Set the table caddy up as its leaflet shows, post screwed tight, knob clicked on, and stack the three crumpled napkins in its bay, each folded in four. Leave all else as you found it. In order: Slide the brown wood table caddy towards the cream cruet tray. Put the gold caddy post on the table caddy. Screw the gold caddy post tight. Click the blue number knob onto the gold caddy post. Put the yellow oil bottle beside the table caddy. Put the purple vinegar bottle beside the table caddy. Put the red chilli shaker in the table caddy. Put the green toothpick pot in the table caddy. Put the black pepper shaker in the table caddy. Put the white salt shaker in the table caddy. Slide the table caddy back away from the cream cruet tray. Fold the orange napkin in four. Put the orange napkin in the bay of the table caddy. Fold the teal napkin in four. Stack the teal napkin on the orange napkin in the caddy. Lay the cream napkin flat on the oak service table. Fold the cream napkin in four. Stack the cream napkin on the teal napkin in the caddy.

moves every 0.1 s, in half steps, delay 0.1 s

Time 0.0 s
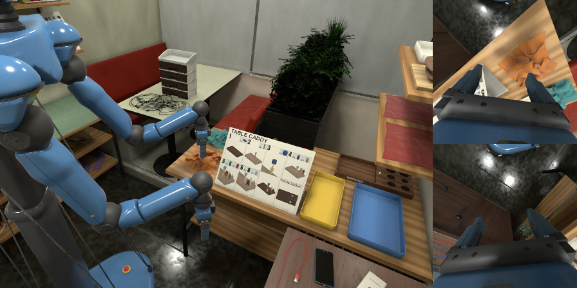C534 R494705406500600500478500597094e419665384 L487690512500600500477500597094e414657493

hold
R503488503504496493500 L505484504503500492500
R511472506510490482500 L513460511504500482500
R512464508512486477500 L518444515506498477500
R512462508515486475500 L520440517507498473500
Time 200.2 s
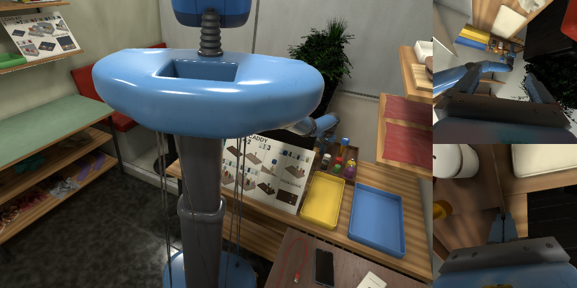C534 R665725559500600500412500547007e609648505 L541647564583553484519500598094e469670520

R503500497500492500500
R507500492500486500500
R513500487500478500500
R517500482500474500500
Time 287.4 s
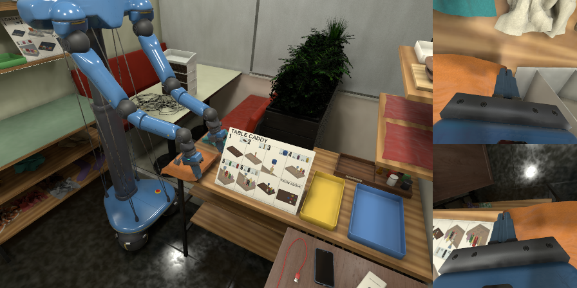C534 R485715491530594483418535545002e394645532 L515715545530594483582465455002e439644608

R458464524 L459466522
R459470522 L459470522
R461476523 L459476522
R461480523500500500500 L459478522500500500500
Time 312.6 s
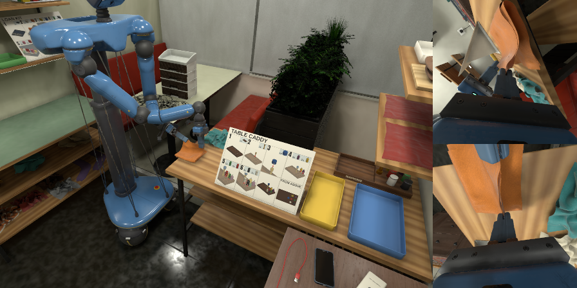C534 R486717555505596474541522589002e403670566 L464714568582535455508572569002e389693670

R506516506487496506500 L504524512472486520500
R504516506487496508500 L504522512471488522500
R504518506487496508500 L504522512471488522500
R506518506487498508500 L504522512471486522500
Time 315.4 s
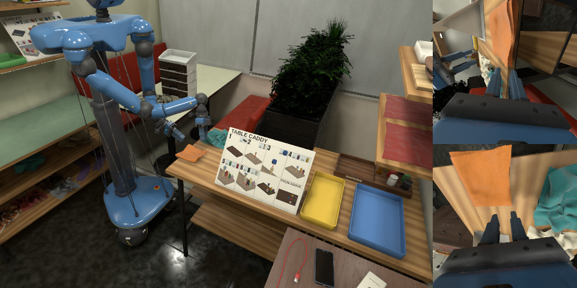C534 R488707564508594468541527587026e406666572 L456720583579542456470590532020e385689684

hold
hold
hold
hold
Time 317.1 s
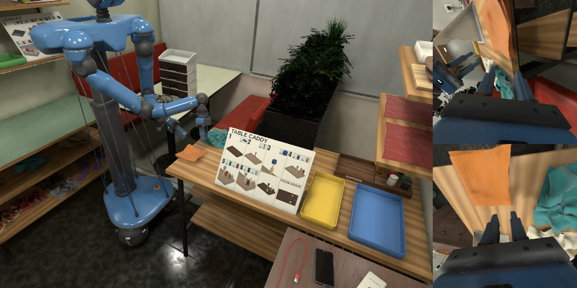C534 R489708564507594468541527587026e407665572 L459717587578545456483583554040e381688686

R480496496503512491500 L516484522532516487500
R463494492506524483500 L516482522532516487500
R454494491507530479500 L514484520532518486500
R454492491507532479500 L514484520530518485500
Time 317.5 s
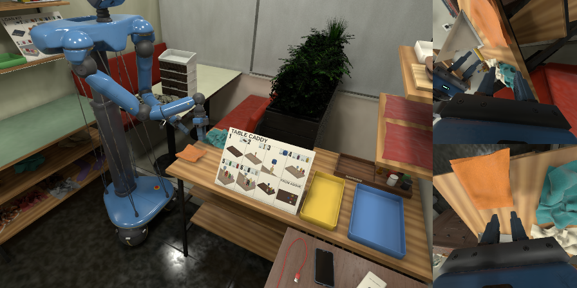C534 R485707563511594469551522584026e402671571 L463713592577547457499568573040e376687686

R461494491506532481500 L516482520530516487500
R465496492504530480500 L517482518530516487500
R468498494504528480500 L518484517530518487500
R472498495503522484500 L517484518532520487500
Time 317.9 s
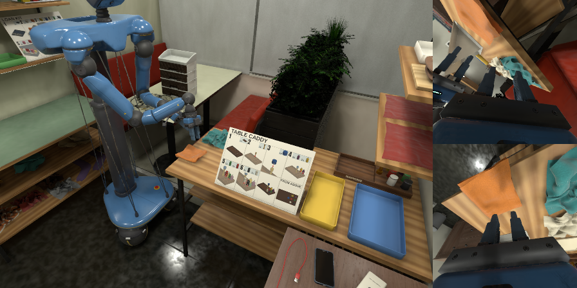C534 R476705561519594470571508570026e391679569 L466710597576549458516549586040e372687684

R479498495496500492500 L517482518530520487500
R480500496487478500534 L518484517529522489500
R482500496484468505500 L516484516529522489500
R486500497484466505500 L516482516529520489500
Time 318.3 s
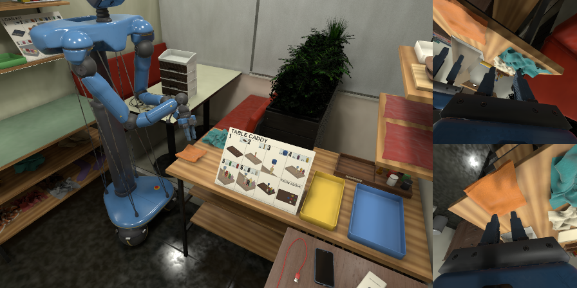C534 R470705560525591468573505569026e383683569 L470706601574552457534527590040e370688680

R486500497484466505500 L518484517531520489500
R486500497483466507500 L518484515529522489500
R488500498484466505500 L518484515529522489500
R488502498484466505500 L518484517529520489500
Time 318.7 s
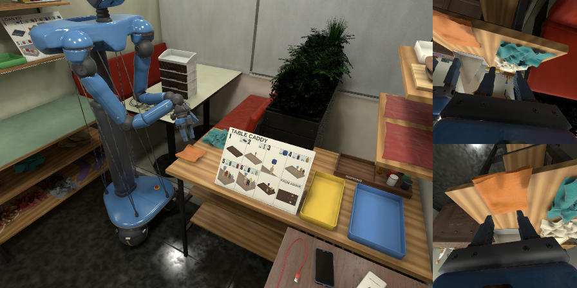C534 R467705559531588463549519585060e376687569 L474702604571556457551500586040e370689674

R488502498484466505500 L516482516529520489500
R490502499484466505500 L516484514529522489500
R491504501484466505500 L518484515529522489500
R491504501484466505500 L518484515529520489500
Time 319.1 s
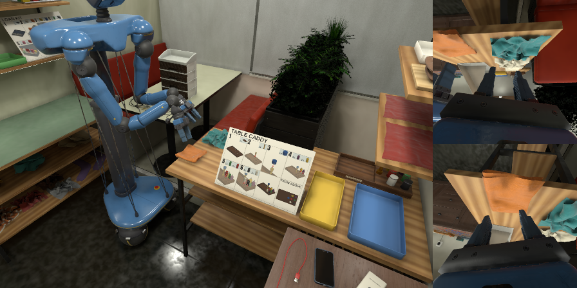C534 R465706559537585462528530591060e371689569 L477699607569559459562480576040e372690670

R491504501484466505500 L517484512529520489500
R491504501484468505500 L517484512528522491500
R491506501484468505500 L517484512528522491500
R493504502484466505500 L517484512528522491500
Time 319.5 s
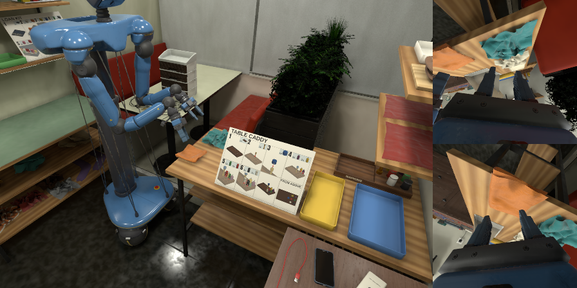C534 R463707559545581462499543590060e364691568 L482695611567563461572457555040e378692665

R491506503485466506500 L516486510528522493500
R491506503485466506500 L515486507528524493500
R492508504484466505500 L514486509527526494500
R492508504484466503500 L516486510527526496500
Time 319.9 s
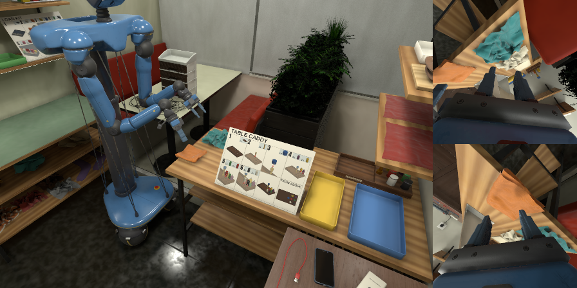C534 R461708560550579464477552582060e359692567 L485692612565567463576445534040e384693662

R492508504484468503500 L516486510525526494500
R490510505484468505500 L516488510525526494500
R489510507484466505500 L514488509527526496500
R490510505484466505500 L514486509527526496500
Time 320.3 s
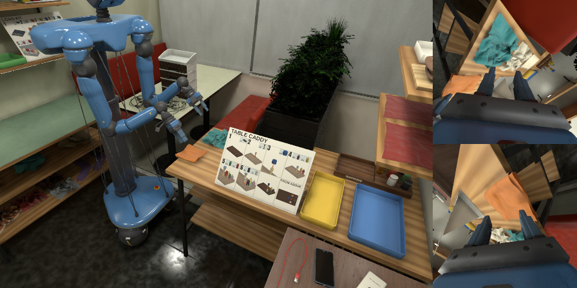C534 R459710561557576469453561564060e351693565 L489689615559572465578437503040e395694657

R490510505484466505500 L515486507525526494500
R487512506485466506500 L515488507525526494500
R487512506485466506500 L515488507527526494500
R487512506484468503500 L515488507525524496500
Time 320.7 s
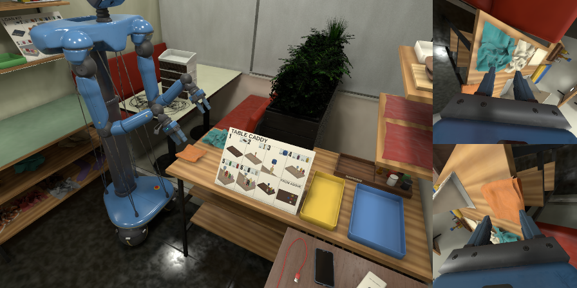C534 R457713562561575475438565544060e346694564 L492687616556576467574436478040e401693655

R485516506484476499500 L509492505515514499500
R485520506485486495500 L502498501504504499500
R483530507486504485500 L498500499
R482540509487518477500
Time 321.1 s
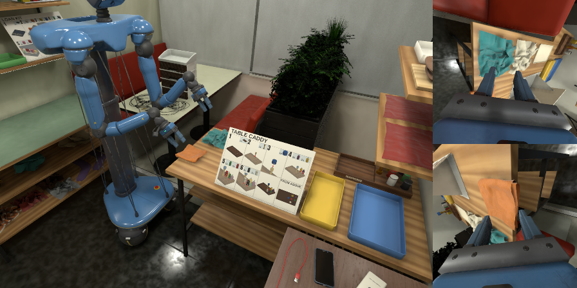C534 R454716563566572477432569524060e339694563 L494685617554579470569439462040e406693653

R481550513488522473500
R481552513490520473500
R489532509493512483500
R497508503
